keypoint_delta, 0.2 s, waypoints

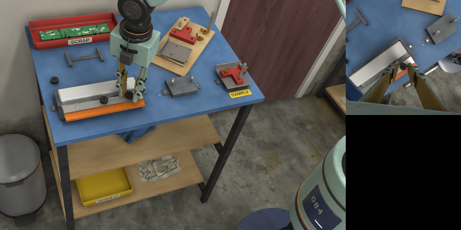R 4 920 845, 0 100 0, 93 0 -36, 34. Camera 1869, 12 76 63, 99 -15 0

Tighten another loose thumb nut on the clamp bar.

R500499500516500478483500521
